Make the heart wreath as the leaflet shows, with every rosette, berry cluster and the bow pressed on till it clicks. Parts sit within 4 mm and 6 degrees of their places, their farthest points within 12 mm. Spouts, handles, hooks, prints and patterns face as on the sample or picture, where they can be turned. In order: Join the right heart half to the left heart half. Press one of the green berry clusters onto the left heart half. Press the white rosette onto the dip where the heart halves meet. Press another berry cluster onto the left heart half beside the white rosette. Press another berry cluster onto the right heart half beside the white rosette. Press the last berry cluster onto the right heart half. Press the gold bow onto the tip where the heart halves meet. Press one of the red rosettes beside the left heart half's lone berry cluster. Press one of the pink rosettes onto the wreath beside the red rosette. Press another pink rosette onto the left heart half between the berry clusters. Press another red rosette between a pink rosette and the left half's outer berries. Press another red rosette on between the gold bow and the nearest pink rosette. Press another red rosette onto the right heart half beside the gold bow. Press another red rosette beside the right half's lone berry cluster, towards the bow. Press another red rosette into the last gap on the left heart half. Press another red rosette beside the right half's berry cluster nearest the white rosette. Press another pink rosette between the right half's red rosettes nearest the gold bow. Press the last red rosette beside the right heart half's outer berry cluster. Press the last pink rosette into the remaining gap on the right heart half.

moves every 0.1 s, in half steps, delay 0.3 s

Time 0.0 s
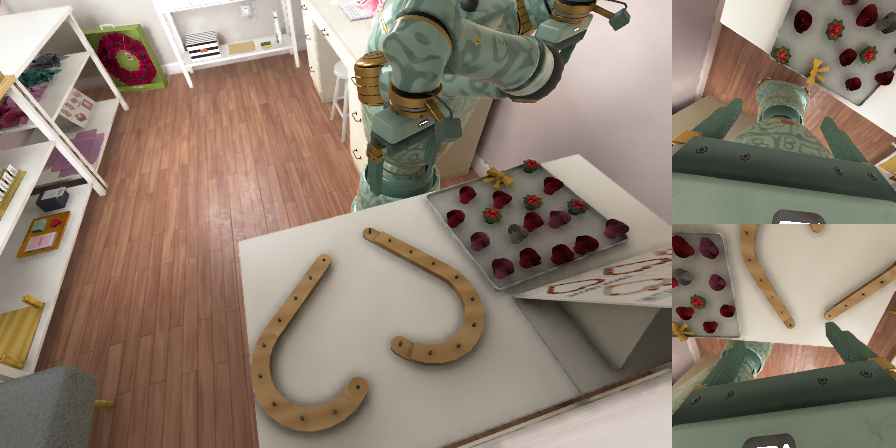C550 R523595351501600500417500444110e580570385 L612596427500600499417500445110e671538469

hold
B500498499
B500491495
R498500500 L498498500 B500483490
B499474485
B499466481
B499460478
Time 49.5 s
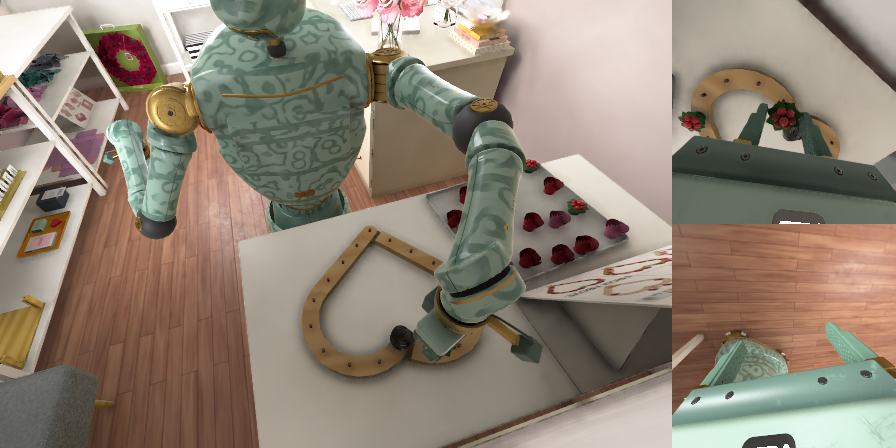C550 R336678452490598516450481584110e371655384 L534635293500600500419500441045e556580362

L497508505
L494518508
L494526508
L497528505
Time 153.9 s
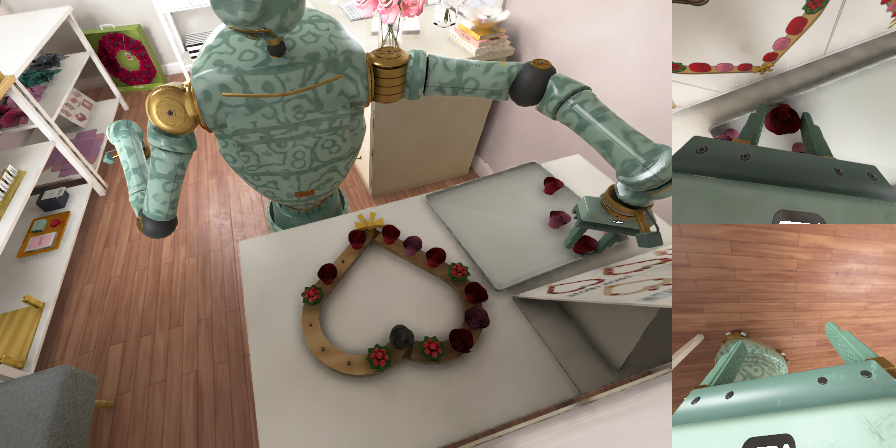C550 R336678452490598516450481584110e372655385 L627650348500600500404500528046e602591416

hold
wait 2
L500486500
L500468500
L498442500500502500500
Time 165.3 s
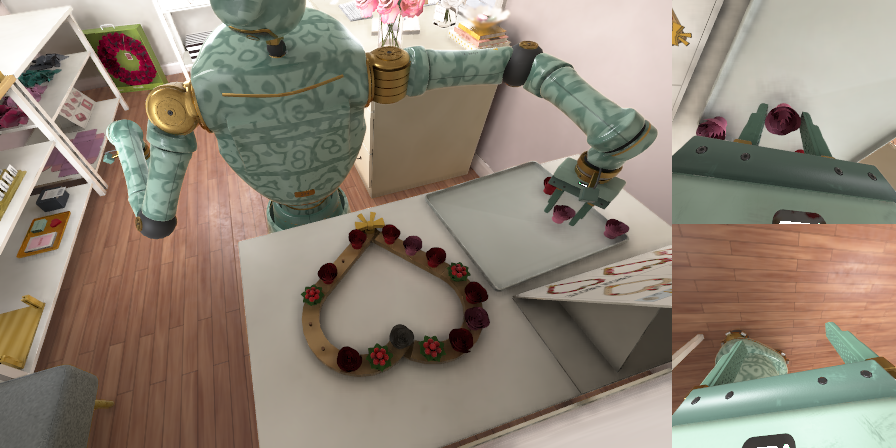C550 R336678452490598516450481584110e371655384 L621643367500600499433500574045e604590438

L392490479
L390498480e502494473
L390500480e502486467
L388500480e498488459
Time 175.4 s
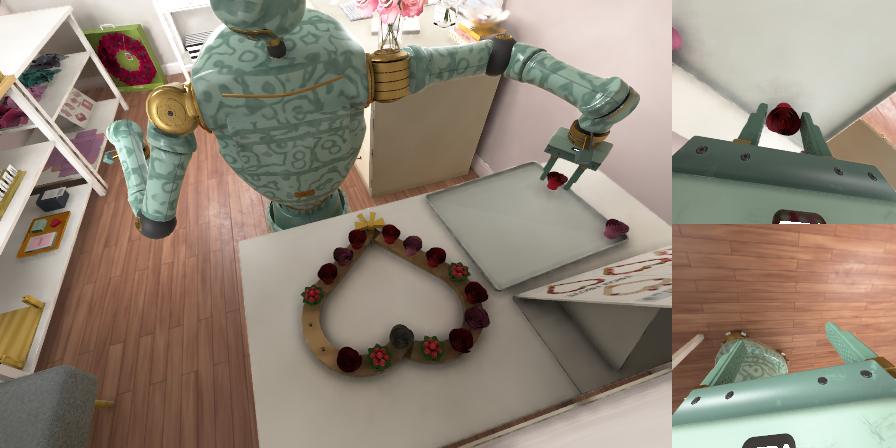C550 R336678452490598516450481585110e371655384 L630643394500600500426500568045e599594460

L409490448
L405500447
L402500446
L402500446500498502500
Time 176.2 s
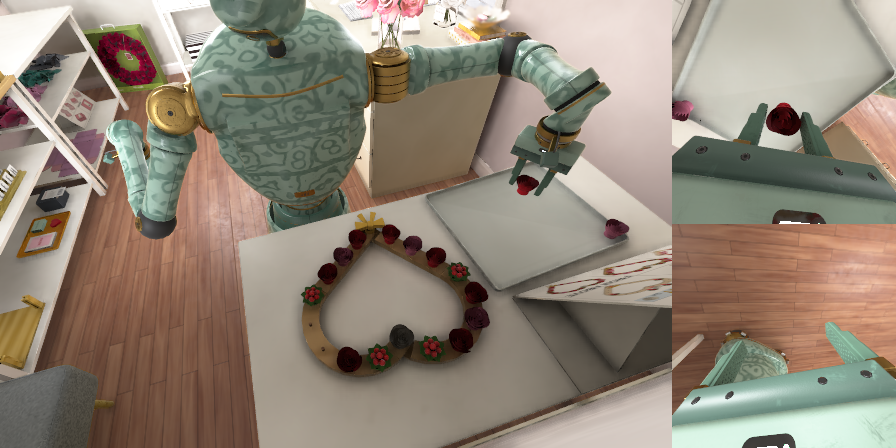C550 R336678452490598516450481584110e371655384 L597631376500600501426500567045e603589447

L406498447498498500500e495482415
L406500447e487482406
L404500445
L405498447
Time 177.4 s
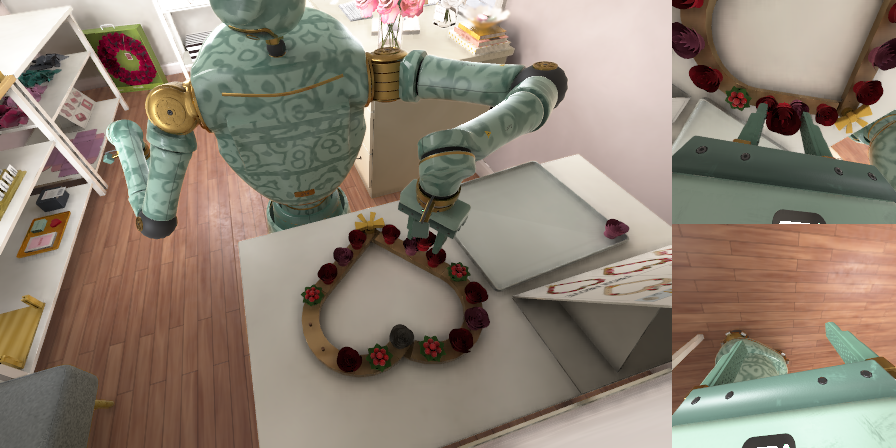C550 R336678452490598516450481584110e372655385 L534632341501600501425500566045e588580388

L406500445
L406500445
L406500443
L406498443496500501500
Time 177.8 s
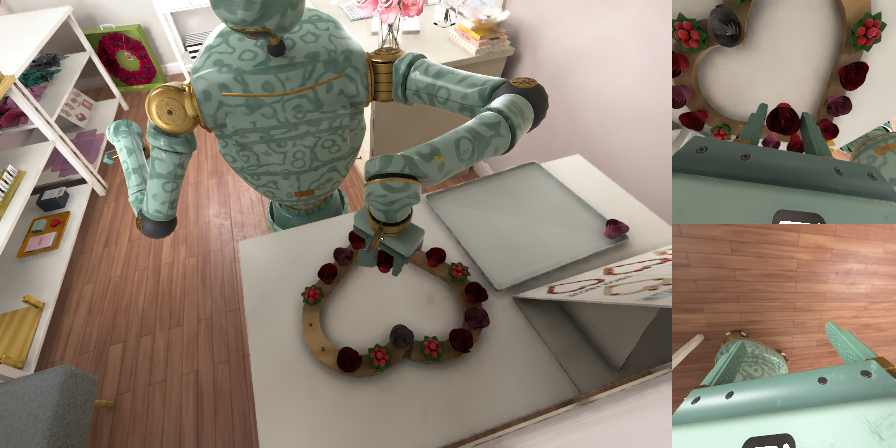C550 R336678452490598516450481584110e372655385 L513632329501600501424500565045e571578371

L408498445
L420502452
L435508461
L463514476
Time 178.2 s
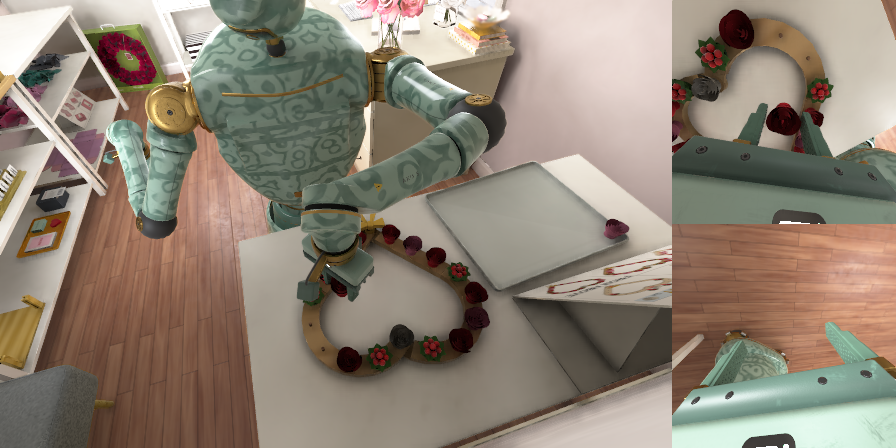C550 R336678452490598516450481584110e372655385 L491632317501600501424500565045e549578360

L487518491
L501512496498498500500
hold
L500500500500500500500
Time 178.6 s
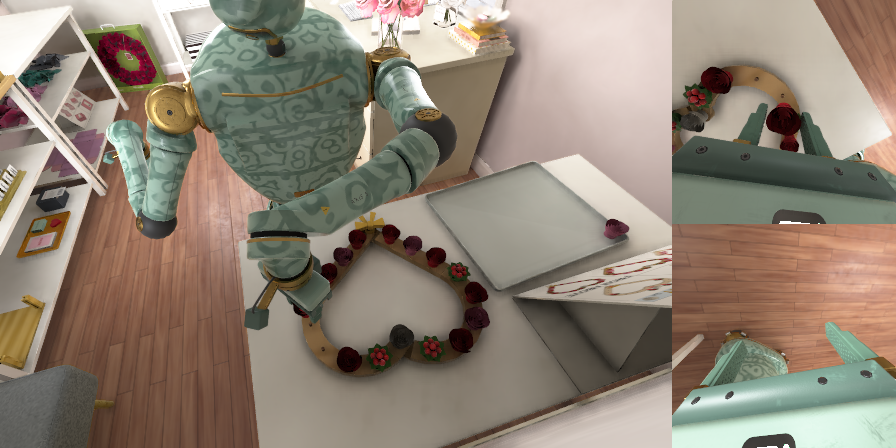C550 R336678452490598516450481584110e372655385 L477633309500600501424500565045e532580356

hold
hold
hold
hold
L502498501
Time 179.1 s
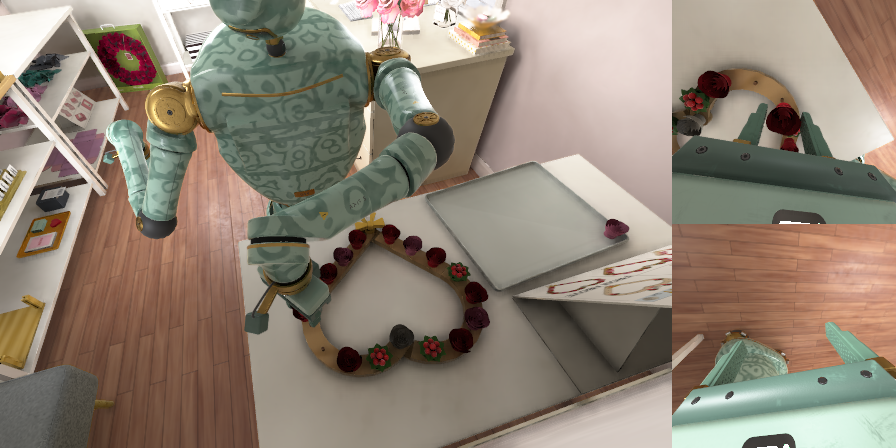C550 R336678452490598516450481585110e372655385 L477635309500600500424500565045e532581356

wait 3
L504518501
L507536502
L504540501
L502534501
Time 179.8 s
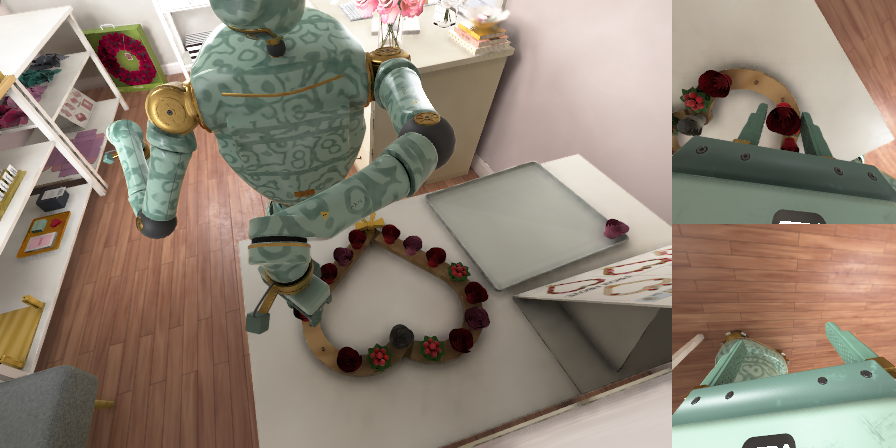C550 R336678452490598516450481584110e372655385 L477635309500600500424500565045e532581356

L500526502
L500520502
L498520500
L500524500
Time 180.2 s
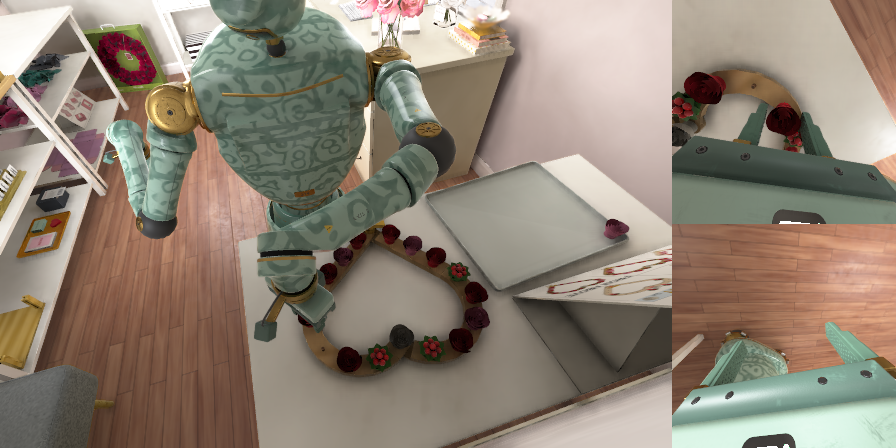C550 R336678452490598516450481584110e372655385 L478643309500600500424500564045e533586356

L500516502
hold
hold
L500506502500500500513
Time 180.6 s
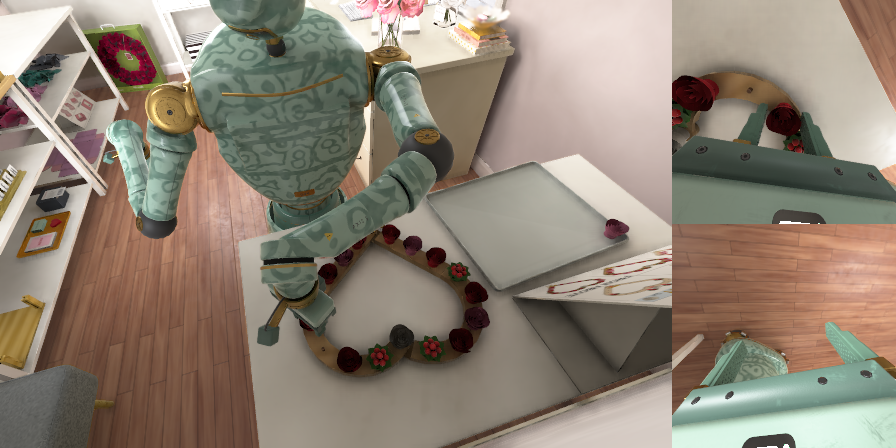C550 R336678452490598516450481585110e372655385 L478647309500600500424500564046e533589356

L500498502500500500517
hold
L500490502
L500484502
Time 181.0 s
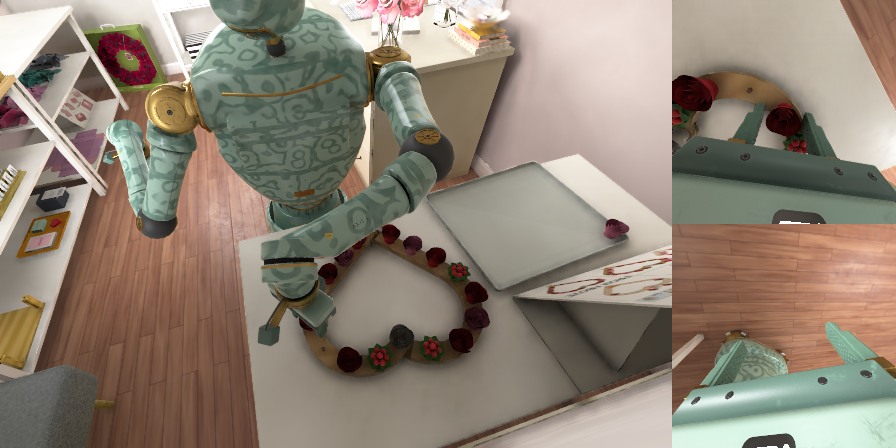C550 R336678452490598516450481584110e372655385 L478648309500600500423500564063e534589356

L502472500
L509448502500498500500
L524432506500494500500
L556450517502490500500
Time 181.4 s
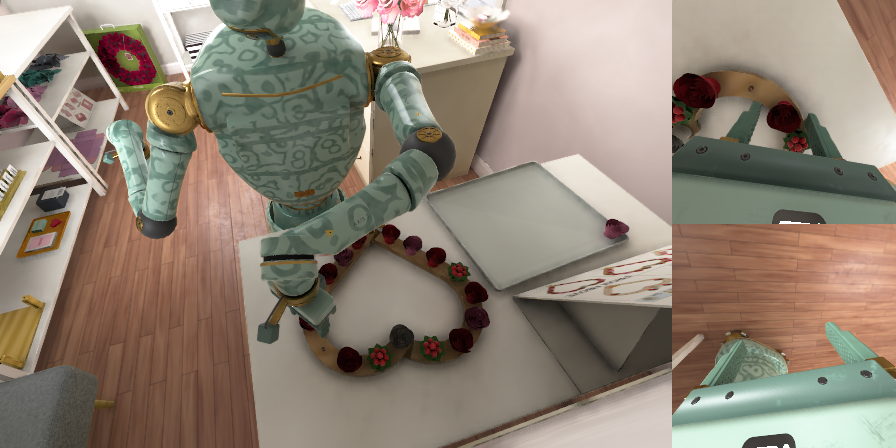C550 R336678452490598516450481585110e372655385 L478645309500600500423500564062e534588356

L587476526502488500500
L602492530500488500500
L605498532500488500500
L603500532502488500500
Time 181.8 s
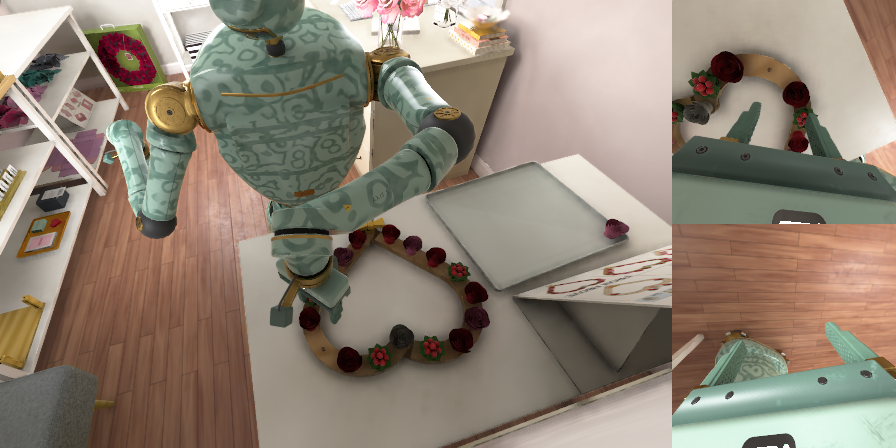C550 R336678452490598516450481585110e372655385 L487634311500600500420500560062e540581357

L603502532502488500500
L605502532502488500500
L605500532502488500500
L605500532502488500500
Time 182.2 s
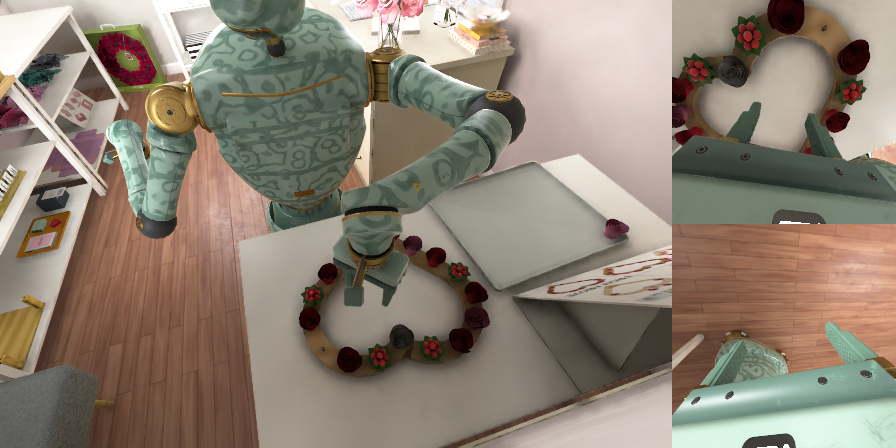C550 R336678452490598516450481585110e372655385 L509633318500600499415500553062e562579365

L605500532502488500500
L605500532502488500500
L603500532500488498500
L602500530500488498500
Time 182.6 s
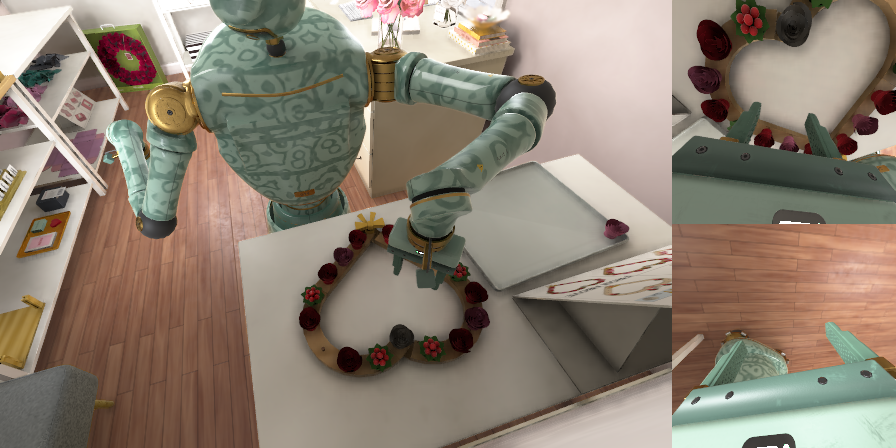C550 R336678452490598516450481585110e372655385 L532634324499600500411500545062e579580377

L602500530502488500500
L602500530502488500500
L600500531500488500500
L601500533500488500500
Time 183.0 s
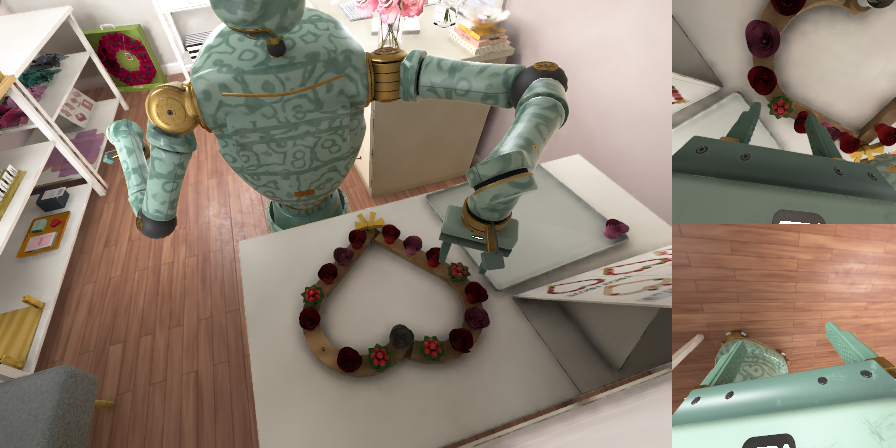C550 R336678452490598516450481585110e372655385 L553634330500600499407500537062e591581392

L603500532501488498500
L602498530501488498500
L602498528500488498500
L602500530500488500500
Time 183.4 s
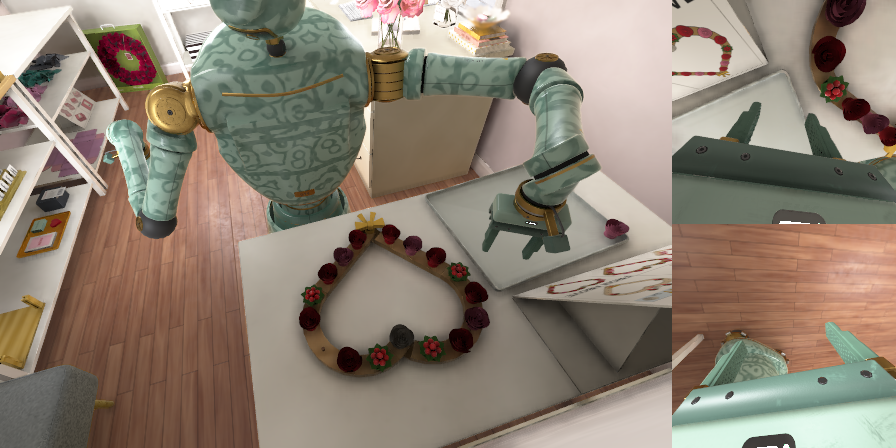C550 R336678452490598516450481585110e372655385 L578634337499600500404499527062e598584406

L602500530500488500500
L602500530500486498500
L602498530500488498500
L600498531500488498500
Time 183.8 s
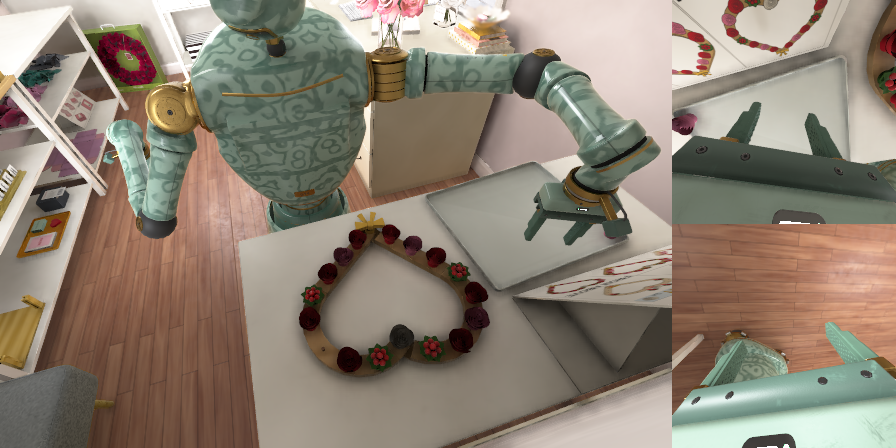C550 R336678452490598516450481585110e372655385 L601634344499600500402499519062e601585415

L602500530500488498500
L602500528500488498500
L597504527500488498500
L584514524500490498500
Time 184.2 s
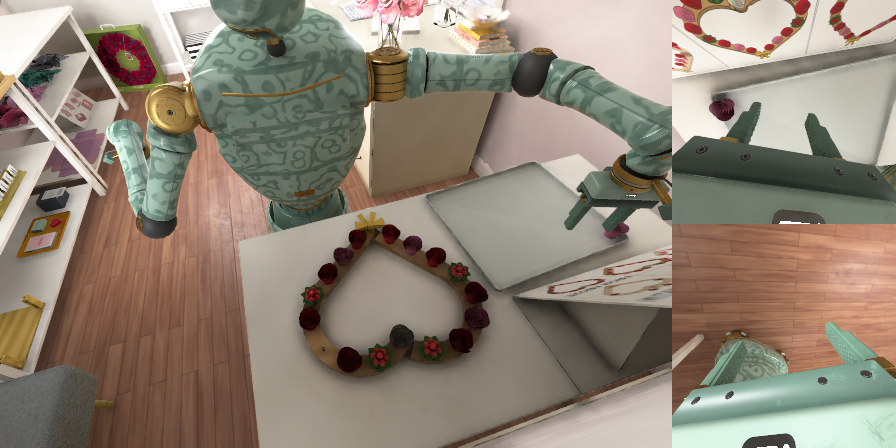C550 R336678452490598516450481585110e372655385 L624634350499600500400499509062e602587419

L568524518501492498500
L546522511501494498500
L526516506
L511506501
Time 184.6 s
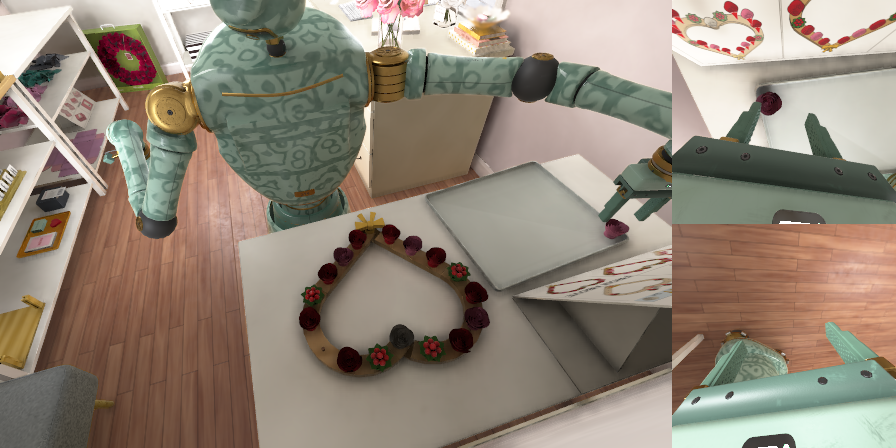C550 R336678452490598516450481585110e372655385 L644636356499600500400499501062e601587415

hold
hold
hold
hold
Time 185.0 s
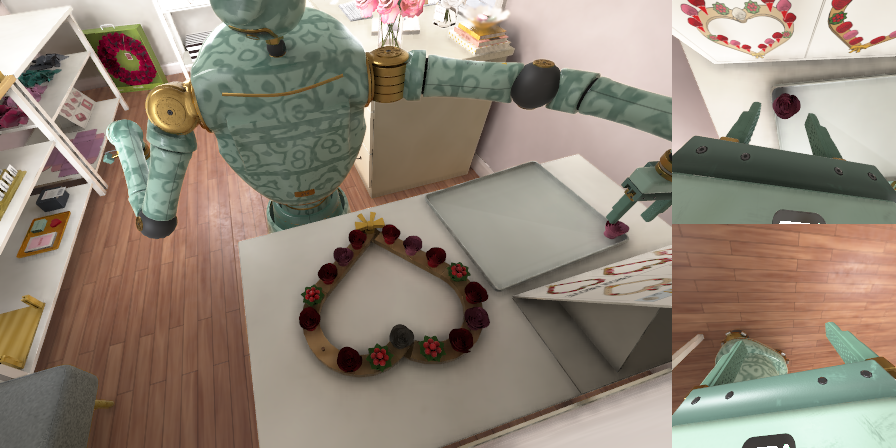C550 R336678452490598516450481584110e372655385 L649639357500600500400500499062e600588410

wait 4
L497520503498498500500
L493542504
L497546505
L499538502
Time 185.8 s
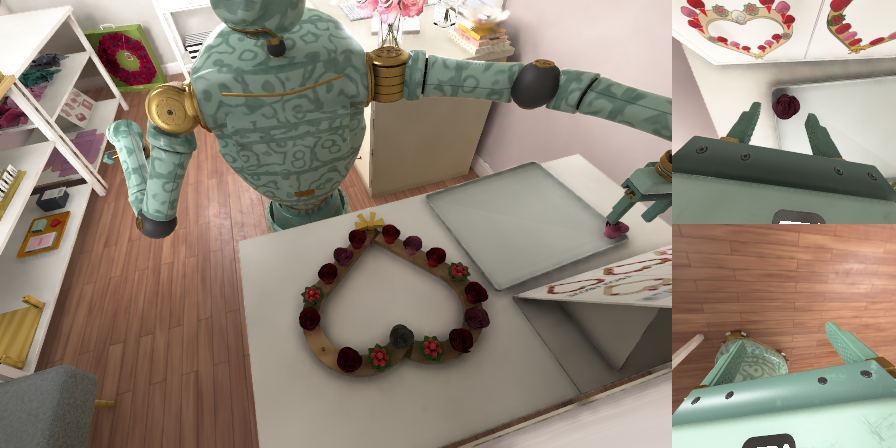C550 R336678452490598516450481584110e372655385 L649639357500600500400500499062e600588410

L498526500e500502502
L500514500500500500472
hold
hold
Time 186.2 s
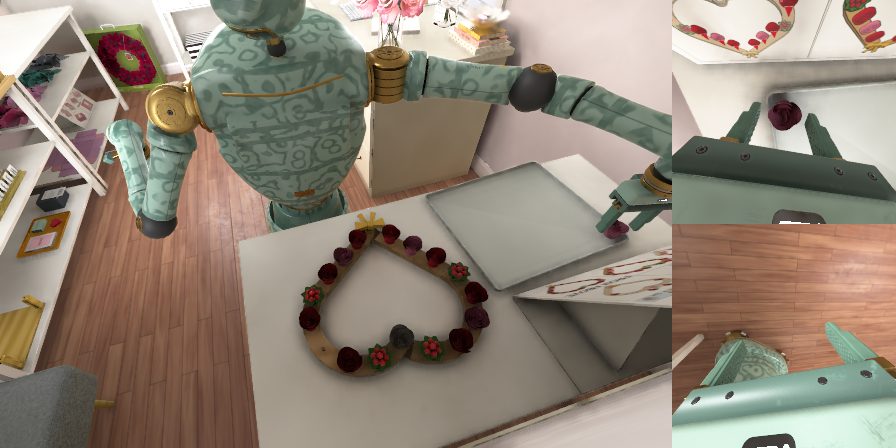C550 R336678452490598516450481584110e372655385 L649648358500600500400500498062e601592412

hold
hold
hold
L500486500
L500468500
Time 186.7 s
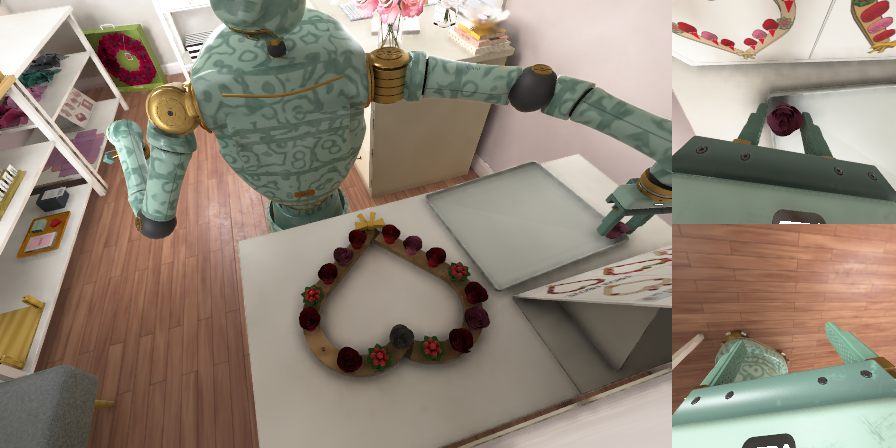C550 R336678452490598516450481585110e371655384 L648650358500600500400500498046e601592412

L498442500
L491424498500498500500
L464428486500494500500
L432444476500492500500
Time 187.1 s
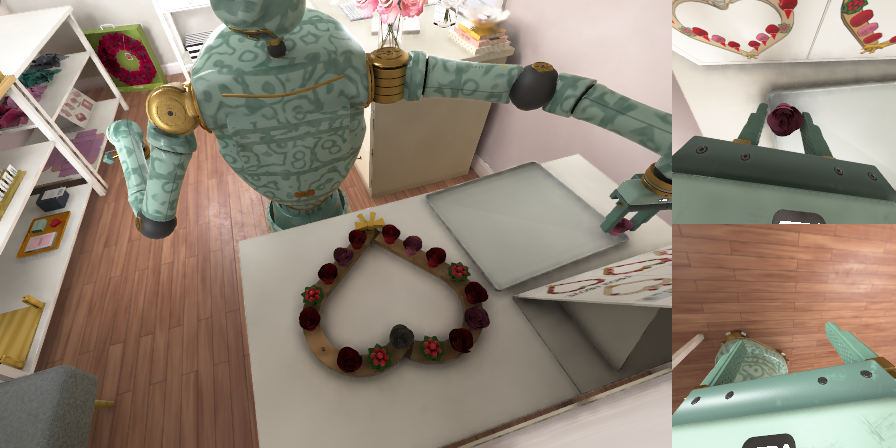C550 R336678452490598516450481584110e371655384 L649647357500600500400500498046e601591412

L412470468502492500500
L402492462500492502500
L398500461500492502500
L396502462500492502500
